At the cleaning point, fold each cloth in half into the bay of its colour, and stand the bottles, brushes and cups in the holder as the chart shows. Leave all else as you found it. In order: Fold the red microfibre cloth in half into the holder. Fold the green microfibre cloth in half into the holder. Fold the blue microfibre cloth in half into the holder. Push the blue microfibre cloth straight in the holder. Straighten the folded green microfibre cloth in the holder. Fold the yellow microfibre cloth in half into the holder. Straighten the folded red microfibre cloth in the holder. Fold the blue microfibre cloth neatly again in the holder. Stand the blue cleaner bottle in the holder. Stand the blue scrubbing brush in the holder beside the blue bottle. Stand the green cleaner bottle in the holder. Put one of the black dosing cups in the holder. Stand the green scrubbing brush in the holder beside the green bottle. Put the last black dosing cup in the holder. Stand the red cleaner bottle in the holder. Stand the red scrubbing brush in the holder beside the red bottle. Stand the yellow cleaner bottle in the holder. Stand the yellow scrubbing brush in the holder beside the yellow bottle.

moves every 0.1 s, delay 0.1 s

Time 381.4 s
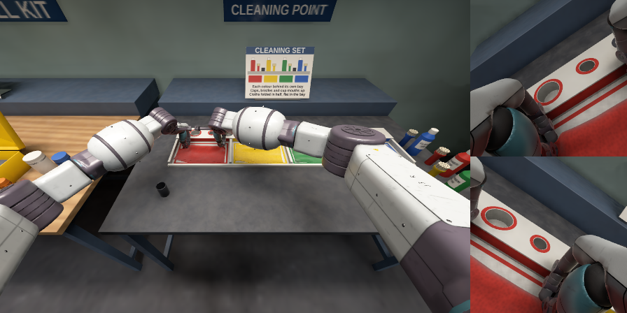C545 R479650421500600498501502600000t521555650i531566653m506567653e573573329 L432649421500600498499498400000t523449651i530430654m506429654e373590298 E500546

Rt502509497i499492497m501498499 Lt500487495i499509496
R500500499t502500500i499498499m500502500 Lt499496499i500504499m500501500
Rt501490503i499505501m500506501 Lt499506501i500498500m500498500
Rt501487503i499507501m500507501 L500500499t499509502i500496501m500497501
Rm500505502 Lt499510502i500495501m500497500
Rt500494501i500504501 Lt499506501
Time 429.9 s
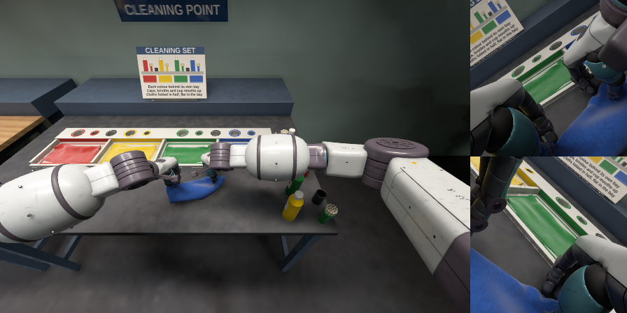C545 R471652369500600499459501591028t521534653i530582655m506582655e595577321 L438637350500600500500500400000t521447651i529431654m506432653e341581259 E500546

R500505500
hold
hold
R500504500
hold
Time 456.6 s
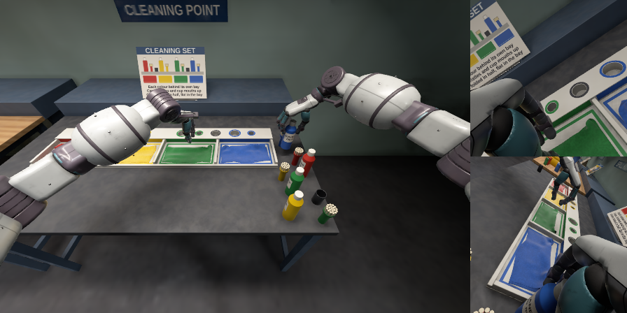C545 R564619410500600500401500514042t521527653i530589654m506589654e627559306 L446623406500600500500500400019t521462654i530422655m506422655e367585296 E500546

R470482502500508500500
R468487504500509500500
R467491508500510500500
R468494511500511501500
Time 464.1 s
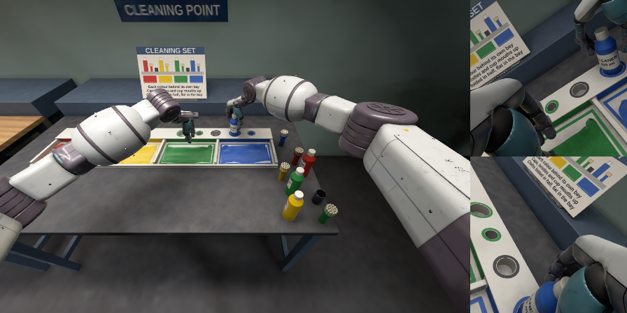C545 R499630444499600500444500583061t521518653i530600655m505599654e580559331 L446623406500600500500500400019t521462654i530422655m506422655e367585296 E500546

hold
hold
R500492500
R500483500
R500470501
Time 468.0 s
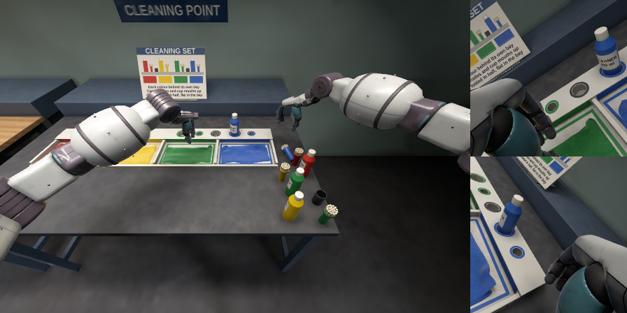C545 R563619425500600500444500583064t521516653i530600655m505601654e631553304 L446623405500600500500500400019t521462654i530422655m506422655e367585296 E500546

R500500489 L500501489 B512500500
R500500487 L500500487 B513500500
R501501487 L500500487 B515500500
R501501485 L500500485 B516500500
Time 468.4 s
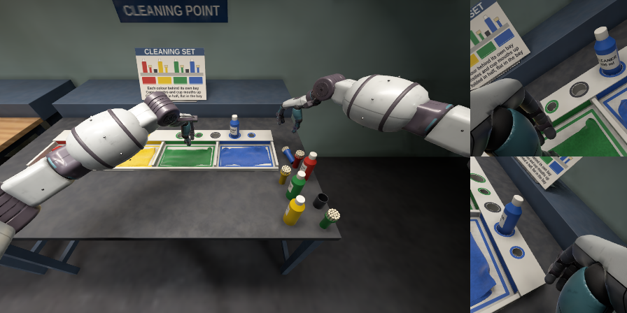C545 R562619420500600500444500583064t521516653i530600655m505601654e634553301 L446623401500600500500500400019t521462654i530422655m506422655e365585293 E500546

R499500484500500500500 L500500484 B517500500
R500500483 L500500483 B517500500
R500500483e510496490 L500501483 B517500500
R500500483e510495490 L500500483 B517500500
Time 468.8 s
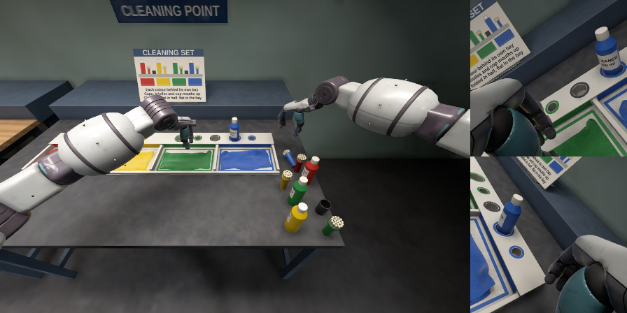C545 R563620414500600500444500583064t521516653i530600655m505601654e638553297 L446623394500600500500500400019t521462654i530422655m506422655e362586290 E500546

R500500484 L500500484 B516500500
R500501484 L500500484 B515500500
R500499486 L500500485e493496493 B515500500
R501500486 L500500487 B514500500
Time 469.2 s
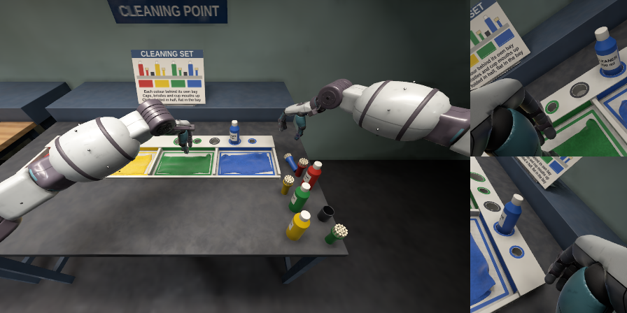C545 R562620407500600500444500583064t521516653i530600655m505601654e642551293 L446623387500600500500500400019t521462654i530422655m506422655e359585286 E500546

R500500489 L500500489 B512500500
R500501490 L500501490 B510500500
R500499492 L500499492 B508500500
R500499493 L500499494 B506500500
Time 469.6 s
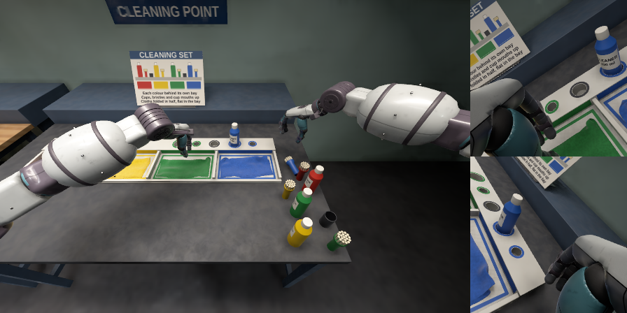C545 R563620402500600500444500583064t521516653i530600655m505601654e644551289 L445624383500600500500500400019t521462654i530422655m506422655e356585283 E500546

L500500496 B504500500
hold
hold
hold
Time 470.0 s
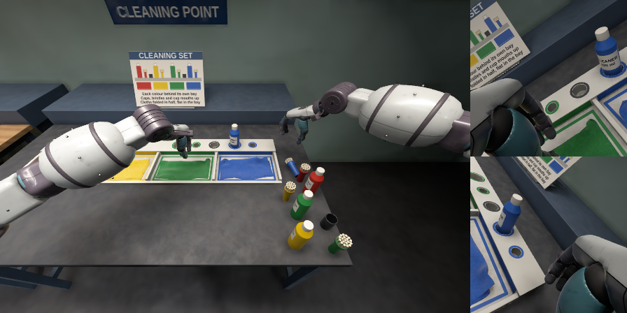C545 R563620401500600500444500583064t521516653i530600655m505601654e645551289 L446623381500600500500500400019t521462654i530422655m506422655e356585283 E500546

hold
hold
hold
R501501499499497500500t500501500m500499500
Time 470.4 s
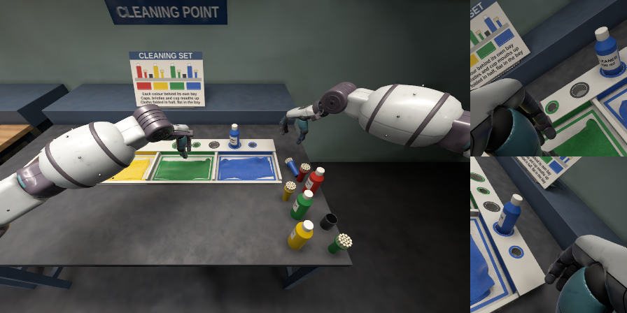C545 R563620401500600500444500583064t521516653i530600655m505601654e645551289 L446623381500600500500500400019t521462654i530422655m506422655e356585283 E500546

R501502498497493501500i500499500
R502504497495489502500t500504500i500498500
R502505496494487502500t500501500i500499500m500499500
R503505496493485503500t500503500i500498500
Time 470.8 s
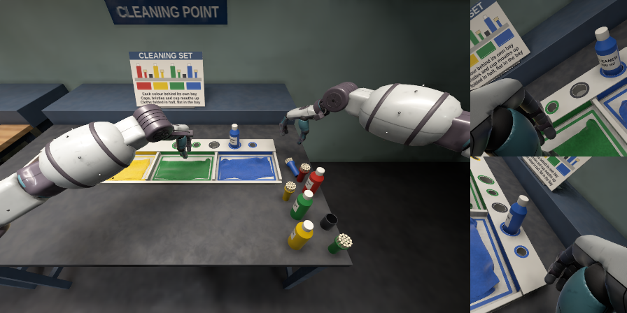C545 R563620400499600497437502578063t521517653i530600655m505600654e645552289 L446623381500600500500500400019t521462654i530422655m506422655e356585283 E500546

R502504496493485503500t500500501m500498500
R502505496493485503500
R502505496493484502500
R503505496493484502500t500501500
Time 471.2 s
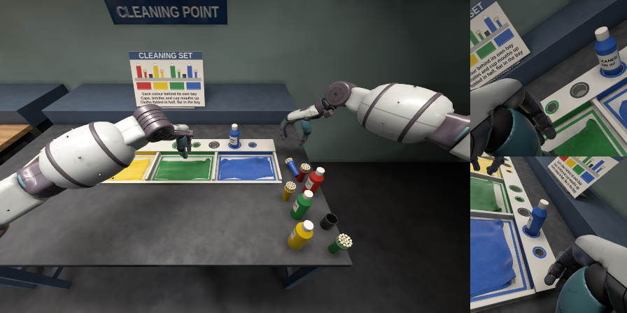C545 R564622398497599487422506563060t521518654i530598655m505598654e642555292 L446623381500600500500500400019t521462654i530422655m506422655e356585283 E500546

R502505496493485503500t500501499e486504514
R502505496493485503500i500499500m500499500
R502505496493485502500t500501500i500498500m500498500
R501507496493484502500t500503500m500499500
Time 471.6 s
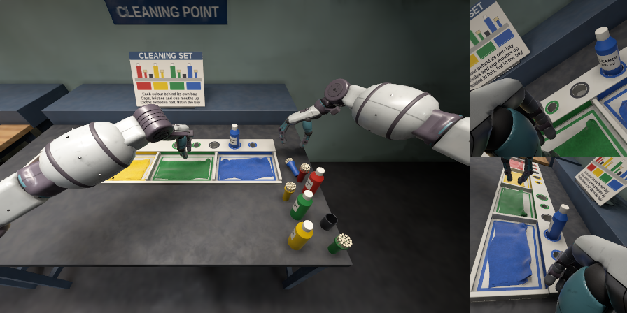C545 R565624396497598478410507544058t521519653i530598655m505598654e636558298 L446623381500600500500500400019t521462654i530422655m506422655e356585283 E500546

R501508496493485502500t500501500m500499500
R502510496493485502500
R502511495493485502500t500501500i500499500m500499500
R502514495493484502500t500501500
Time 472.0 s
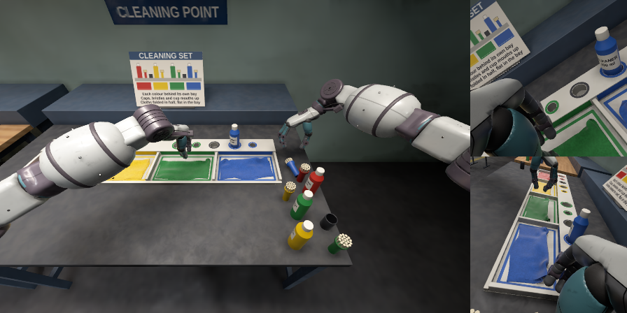C545 R566627394499595469403507523055t522520653i530596655m505596654e629561304 L446624381500600500500500400019t521462654i530422655m506422655e356585283 E500546

R502515495493484501500i500498500m500498500
R501517495492485501500t500503500i500497500m500499500e472506519
R501517495493485501500t500501500i500499500m500499500e471506519
R502517495493485502500m500499500e470507518
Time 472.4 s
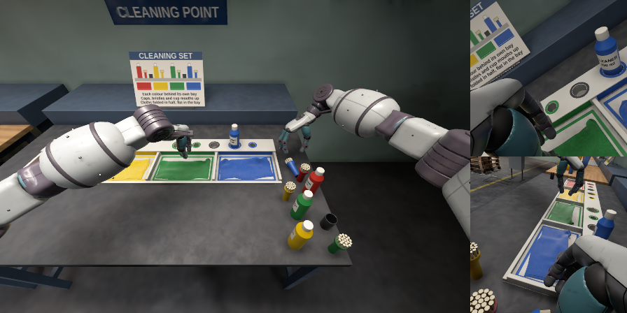C545 R566633391504592461400504501053t522522653i530594655m506595654e619565311 L446623381500600500500500400019t521462654i530422655m506422655e356585283 E500546

R501516495493485502500i500500499
R501514495494487501500i500499500
R500510497496490500500
R501505498
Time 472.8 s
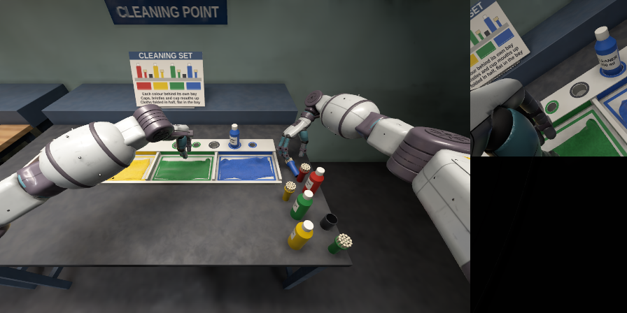C545 R567639389509588454402500481051t522522653i530593654m506594654e608568317 L446623381500600500500500400019t521462654i530422655m506422655e356585283 E500546

R500502499499498499500
hold
hold
hold
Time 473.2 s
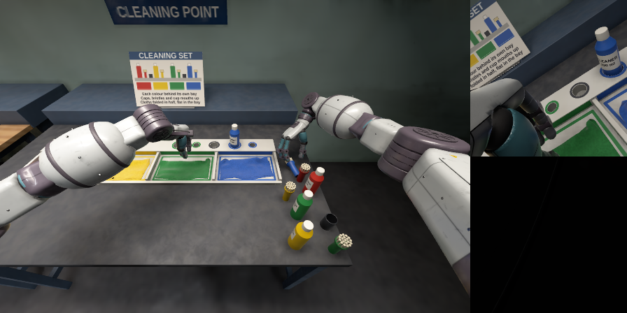C545 R567640388511587453403500476051t522522653i530593655m506594654e605568319 L446623381500600500500500400019t521462654i530422655m506422655e356585283 E500546

R500500500
R501501498
R501501496
R501502495
R501502495
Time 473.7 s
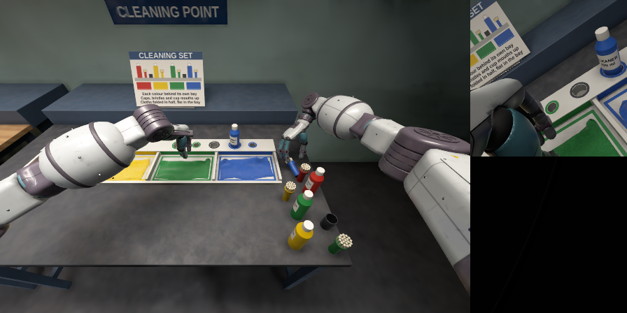C545 R568640387512587453403500476051t522522653i530593655m506594654e606568318 L446623381500600500500500400019t521462654i530422655m506422655e356585283 E500546

R502503495
R502503495
R501502495
R501502494
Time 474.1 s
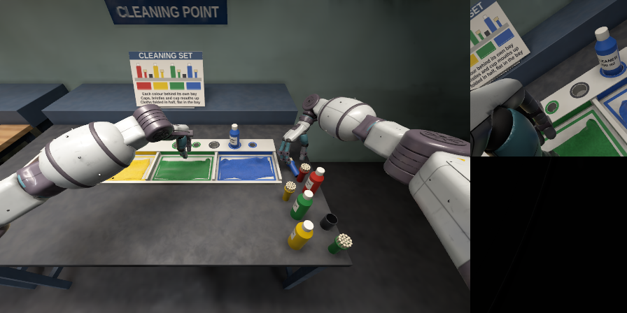C545 R568641385512587453403500476051t522522653i530593655m506594654e608569317 L446623381500600500500500400019t521462654i530422655m506422655e356585283 E500546

R502503494
R502504494
R502504496
R501504496
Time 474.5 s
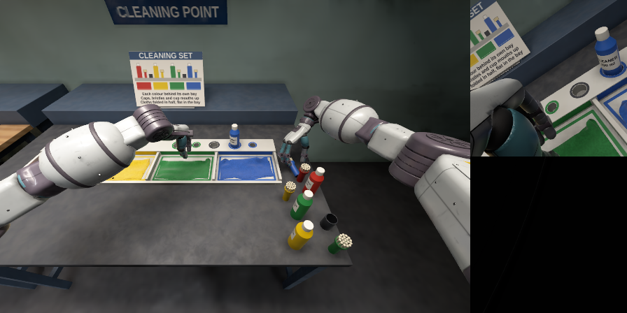C545 R569642383512587453403500476051t522522653i530593655m506594654e611570315 L446623381500600500500500400019t521462654i530422655m506422655e356585283 E500546

R500505497
R500506498
R500506500
R500506500
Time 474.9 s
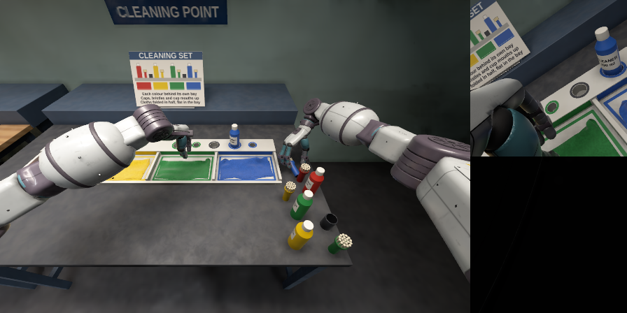C545 R569644382512587453403500476051t522522653i530593655m506594654e612571314 L446623381500600500500500400019t521462654i530422655m506422655e356585283 E500546

R500506500
R500507499
R500507499
R500507500
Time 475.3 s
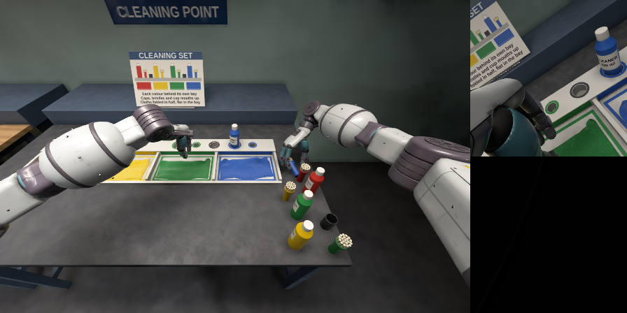C545 R569647382512587453403500476051t522522653i530593655m506594654e611572314 L446623381500600500500500400019t521462654i530422655m506422655e356585283 E500546

R500506500
R500506500
R500506500
R500506500e498499501
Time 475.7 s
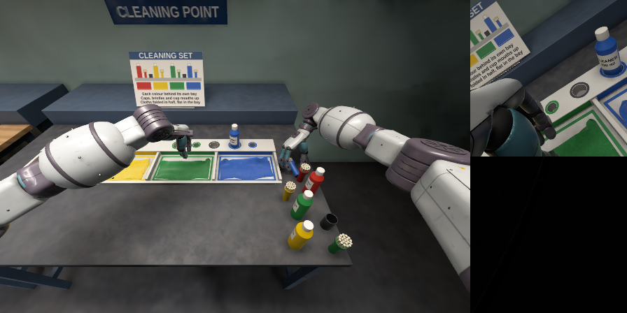C545 R569650382512587453403500476051t522522653i530593655m506594654e610573314 L446623381500600500500500400019t521462654i530422655m506422655e356585283 E500546

R500506500
R500505500
R500506500
R501500500
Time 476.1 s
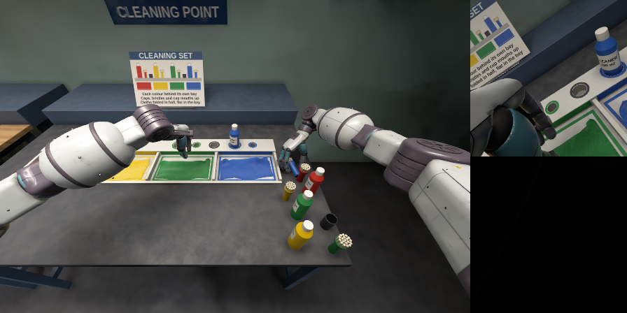C545 R569652382511587453403500476050t522522653i530593655m506593654e609574315 L446623381500600500500500400019t521462654i530422655m506422655e356585283 E500546

R501499500
Rm500501501
hold
hold
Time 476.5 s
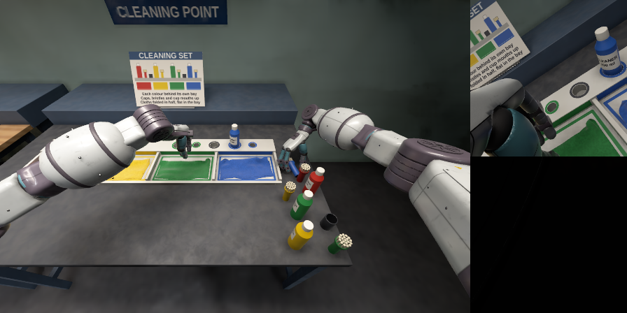C545 R569651382511587453403500476051t522522653i530593655m506594654e609574315 L446623381500600500500500400019t521462654i530422655m506422655e356585283 E500546

hold
R500500501t500502500i500497500m500498500
R500499502t500506500i500494500m500494500
R500499502t500509500m500491500
Rt500504500i500494500m500495500
